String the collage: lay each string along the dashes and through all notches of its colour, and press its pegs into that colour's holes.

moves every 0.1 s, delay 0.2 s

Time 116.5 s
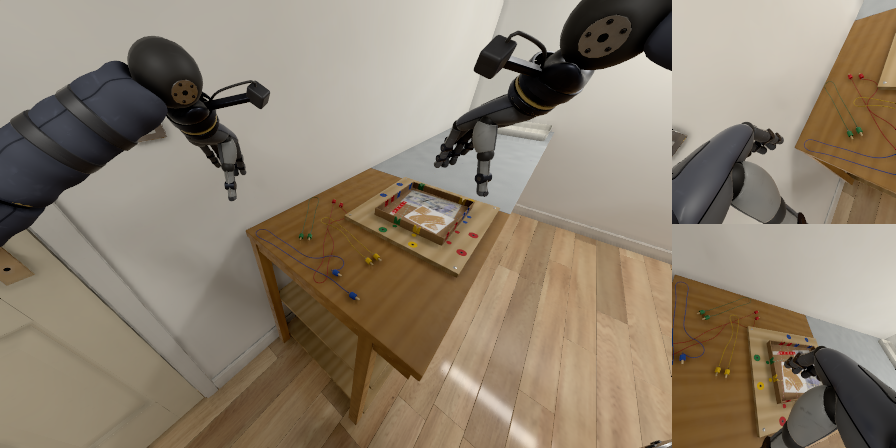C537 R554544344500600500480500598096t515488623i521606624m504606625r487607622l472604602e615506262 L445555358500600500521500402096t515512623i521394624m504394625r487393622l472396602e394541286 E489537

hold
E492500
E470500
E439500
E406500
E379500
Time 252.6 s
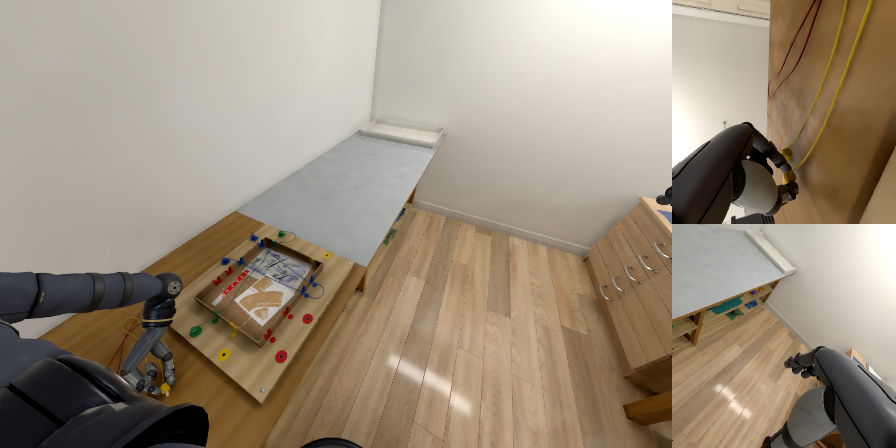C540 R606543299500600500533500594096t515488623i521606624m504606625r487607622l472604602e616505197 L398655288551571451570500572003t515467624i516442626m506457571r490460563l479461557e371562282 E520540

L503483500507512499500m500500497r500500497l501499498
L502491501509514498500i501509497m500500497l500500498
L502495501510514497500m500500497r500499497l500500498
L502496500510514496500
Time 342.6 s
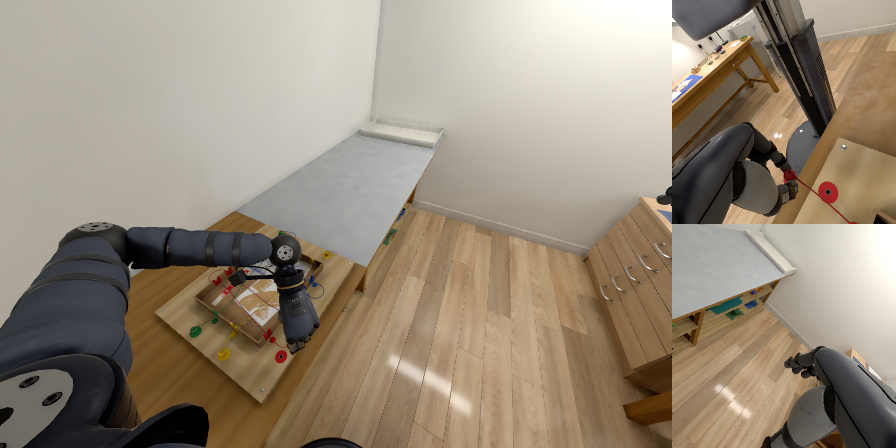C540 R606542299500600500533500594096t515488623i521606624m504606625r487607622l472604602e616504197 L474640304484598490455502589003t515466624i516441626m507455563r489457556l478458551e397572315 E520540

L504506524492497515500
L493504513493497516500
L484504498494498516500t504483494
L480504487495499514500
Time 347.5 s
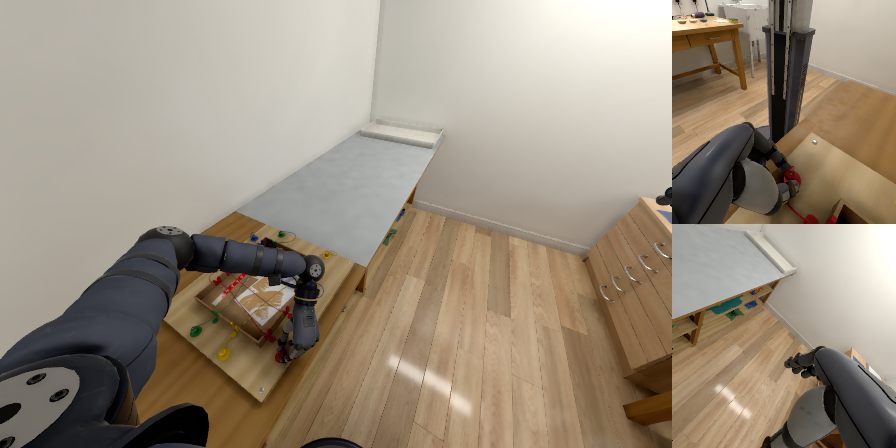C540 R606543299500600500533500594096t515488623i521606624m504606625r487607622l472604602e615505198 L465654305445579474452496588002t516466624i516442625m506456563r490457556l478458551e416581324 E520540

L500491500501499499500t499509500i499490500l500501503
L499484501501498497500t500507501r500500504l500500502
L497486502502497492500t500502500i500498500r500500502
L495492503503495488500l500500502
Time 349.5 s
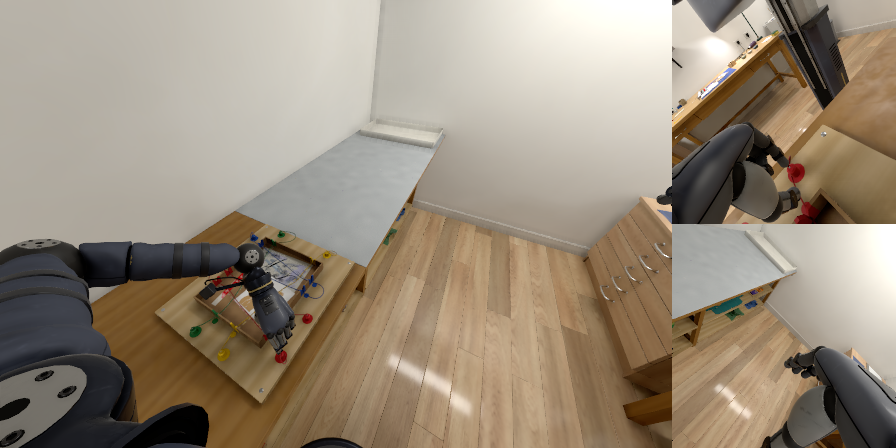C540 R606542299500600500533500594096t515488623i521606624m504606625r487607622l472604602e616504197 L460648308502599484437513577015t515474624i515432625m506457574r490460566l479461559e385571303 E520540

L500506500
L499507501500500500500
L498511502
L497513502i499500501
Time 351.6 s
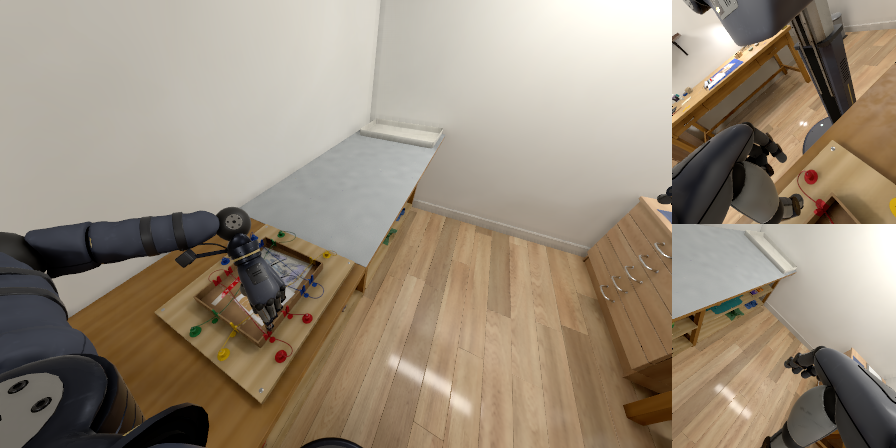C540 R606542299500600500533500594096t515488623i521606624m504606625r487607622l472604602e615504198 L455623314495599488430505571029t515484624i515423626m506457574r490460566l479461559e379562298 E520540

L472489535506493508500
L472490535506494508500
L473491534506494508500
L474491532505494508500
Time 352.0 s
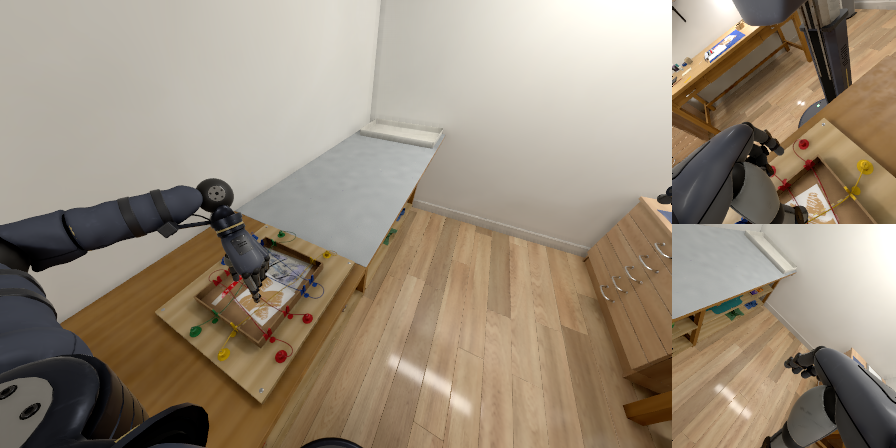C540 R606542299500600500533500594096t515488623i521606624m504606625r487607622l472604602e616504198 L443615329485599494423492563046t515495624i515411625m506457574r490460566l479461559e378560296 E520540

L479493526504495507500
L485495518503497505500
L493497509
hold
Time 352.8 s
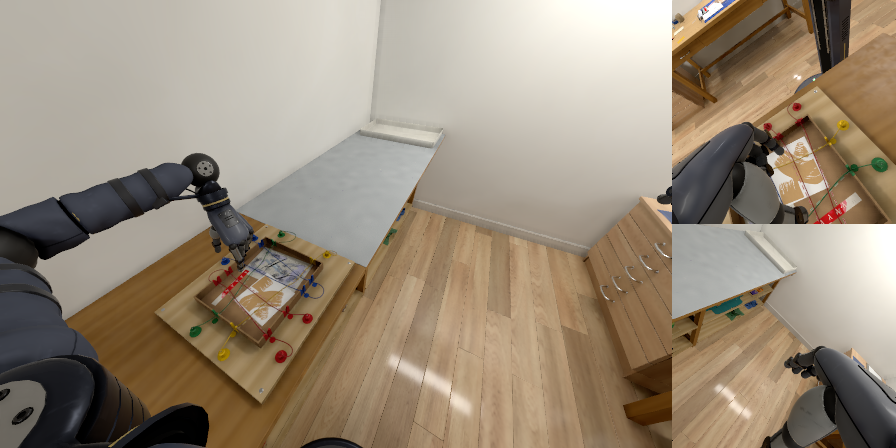C540 R606542299500600500533500594096t515488623i521606624m504606625r487607622l472604602e615504197 L430610345472596501419476554047t515495624i515411625m506457574r490460566l479461559e379559298 E520540

L500500499
hold
hold
L500500500
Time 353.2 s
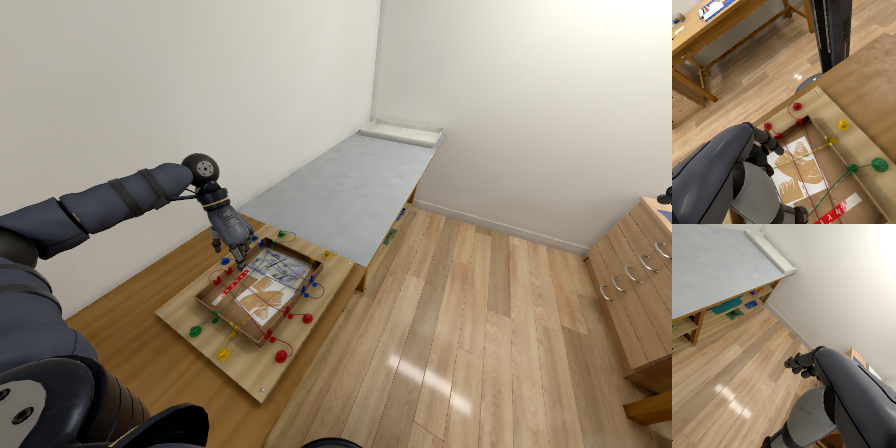C540 R606542299500600500533500594096t515488623i521606624m504606625r487607622l472604602e616504197 L430611345472596500419476553047t515495624i515411625m506457574r490460566l479461559e379559298 E520540

hold
hold
hold
hold
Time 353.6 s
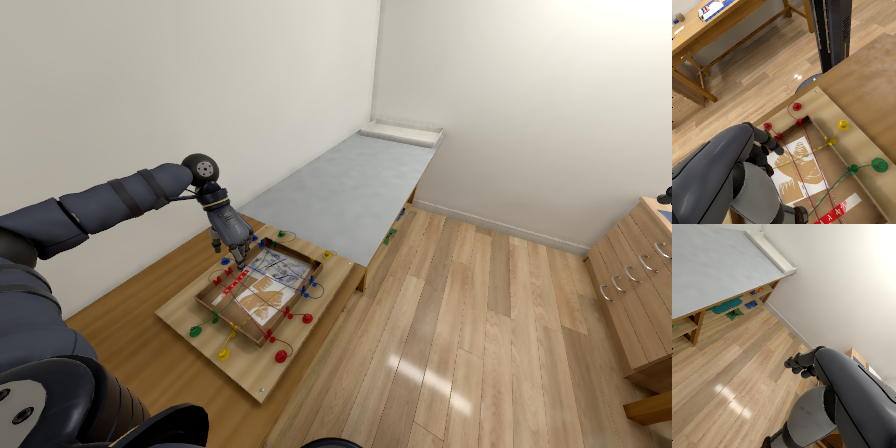C540 R606542299500600500533500594096t515488623i521606624m504606625r487607622l472604602e616504197 L430611345472596500419476553047t515495624i515411625m506457574r490460566l479461559e379559298 E520540

done
